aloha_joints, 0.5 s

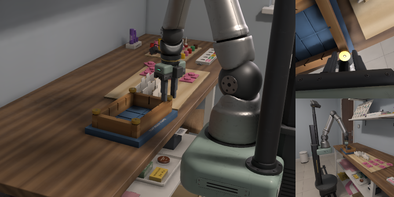R joints 19 20 -23 133 15 30 -32, 320 -232 81, 0 0 -100, -37 -93 0, 36. Torso joints 502. Base. Camera -169 1185 639, 35 -87 -36, -92 -38 4
[0.335, 0.347, -0.395, 2.313, 0.259, 0.525, -0.558, 0.33, 0.502, 0.000, 0.000, 0.000]

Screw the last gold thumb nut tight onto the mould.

[0.457, 0.332, -0.257, 2.315, 0.163, 0.512, -1.166, 0.18, 0.502, 0.000, 0.000, 0.000]
